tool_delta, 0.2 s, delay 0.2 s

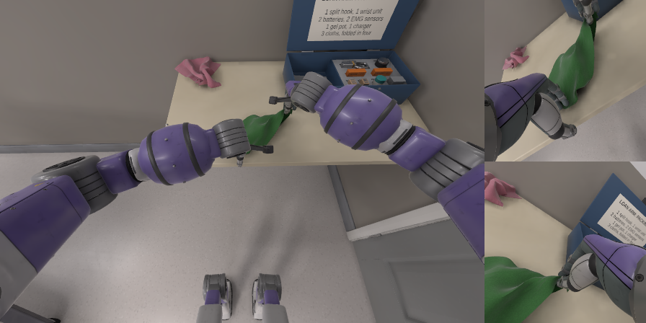R 155 456 479, 1 98 17, 10 -17 98, 0, tips 15 35 125, 19 49 125, 4 49 126, -12 47 122. L -7 509 313, 0 99 -10, 0 -10 -99, 40, tips 15 -19 125, 21 -74 125, 4 -74 125, -13 -74 122. Base. Head 0 60. Camera 1286, 0 87 50, 100 0 0

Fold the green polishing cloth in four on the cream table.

R500500500500501496500t503523491i500489495m501492496r500500500 L500498494502500496493t500495500i500503501m500502500r500505500
